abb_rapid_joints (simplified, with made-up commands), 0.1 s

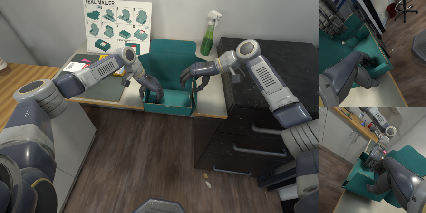R joints 25 68 -59 58 101 -79 -65, 578 -56 1020, 1 25 -97, 5 97 25, 45, tips 15 17 124, 21 76 126, 4 77 126, -13 78 122, -27 80 109. L joints 28 75 -85 54 103 -71 -68, 577 124 921, 0 11 -99, -3 99 11, 52, tips 15 -13 124, 21 -80 125, 4 -81 125, -12 -81 121, -28 -83 109. Torso joints 620. Base. Head 8 52. Camera 106 9 1475, 61 9 -79, 14 -99 0
T_ROB_R: MoveAbsJ [25.4,68.2,-59.0,57.7,100.7,-78.6,-64.7], v10, fine, tool0;
T_ROB_R: g_MoveTo 44.8;
T_ROB_R: Set_thumb [14.9,16.6,124.5];
T_ROB_R: Set_index [20.9,76.1,125.6];
T_ROB_R: Set_middle [4.1,76.7,125.6];
T_ROB_R: Set_ring [-12.5,77.7,122.0];
T_ROB_R: Set_little [-27.2,79.8,109.1];
T_ROB_L: MoveAbsJ [28.1,75.0,-85.4,54.2,103.4,-71.4,-68.3], v10, fine, tool0;
T_ROB_L: g_MoveTo 51.8;
T_ROB_L: Set_thumb [15.1,-13.5,124.5];
T_ROB_L: Set_index [21.0,-80.0,125.3];
T_ROB_L: Set_middle [3.9,-80.7,125.3];
T_ROB_L: Set_ring [-12.4,-80.7,121.3];
T_ROB_L: Set_little [-27.7,-82.7,109.5];
Set_torso [620.2];
Set_base [0.0,0.0,0.0];
Set_head [8.0,51.9];

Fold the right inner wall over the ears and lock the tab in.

T_ROB_R: MoveAbsJ [29.8,69.8,-58.8,58.7,103.0,-82.4,-65.5], v300, fine, tool0;
T_ROB_R: g_MoveTo 56.1;
T_ROB_R: Set_thumb [14.8,9.6,124.5];
T_ROB_R: Set_index [20.9,81.2,125.5];
T_ROB_R: Set_middle [4.1,81.6,125.5];
T_ROB_R: Set_ring [-12.5,81.5,122.0];
T_ROB_R: Set_little [-27.2,83.6,109.1];
T_ROB_L: MoveAbsJ [27.5,74.6,-86.7,53.5,102.2,-71.3,-68.4], v80, fine, tool0;
T_ROB_L: g_MoveTo 53.1;
T_ROB_L: Set_thumb [15.2,-14.0,124.6];
T_ROB_L: Set_index [22.2,-83.6,126.2];
T_ROB_L: Set_middle [4.1,-80.0,125.6];
T_ROB_L: Set_ring [-12.4,-80.8,121.3];
T_ROB_L: Set_little [-27.2,-82.1,109.4];
Set_base [0.0,-0.1,0.0];
Set_head [7.9,51.9];
